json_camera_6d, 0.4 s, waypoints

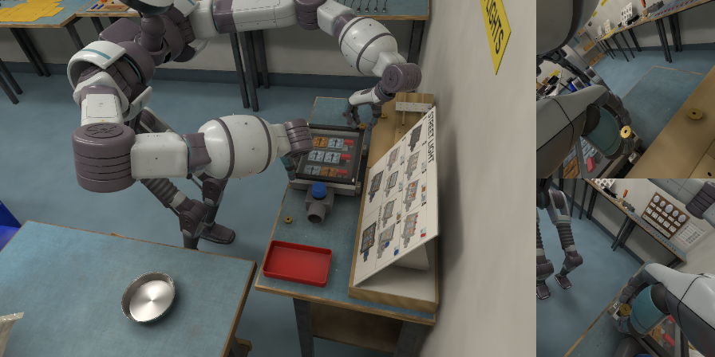R 73 -29 1212, 11 69 71, 1 -72 70, 28, tips 21 34 153, 34 82 154, 9 82 155. L 324 -187 1326, 11 69 71, 81 35 -47, 28, tips 21 -34 153, 33 -82 155, 9 -82 154. Base. Camera 1769, -12 -69 -71
{"right": {"position": [0.073, -0.029, 1.212], "rotation": [-0.993, 0.073, 0.088, 0.009, -0.718, 0.696], "gripper": 0.028, "thumb": [0.021, 0.034, 0.153], "index": [0.034, 0.082, 0.154], "middle": [0.009, 0.082, 0.155]}, "left": {"position": [0.324, -0.187, 1.326], "rotation": [0.577, -0.629, 0.521, 0.809, 0.351, -0.473], "gripper": 0.028, "thumb": [0.021, -0.034, 0.153], "index": [0.033, -0.082, 0.155], "middle": [0.009, -0.082, 0.154]}, "base": [0.000, 0.000, 0.000]}

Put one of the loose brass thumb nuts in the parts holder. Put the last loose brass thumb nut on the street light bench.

{"right": {"position": [0.072, -0.028, 1.212], "rotation": [-0.993, 0.073, 0.088, 0.009, -0.718, 0.696], "gripper": 0.028, "thumb": [0.021, 0.033, 0.153], "index": [0.034, 0.082, 0.154], "middle": [0.009, 0.082, 0.155]}, "left": {"position": [0.323, -0.188, 1.325], "rotation": [0.576, -0.630, 0.520, 0.809, 0.350, -0.472], "gripper": 0.028, "thumb": [0.021, -0.034, 0.153], "index": [0.034, -0.082, 0.154], "middle": [0.009, -0.082, 0.154]}, "base": [0.000, 0.000, 0.000]}
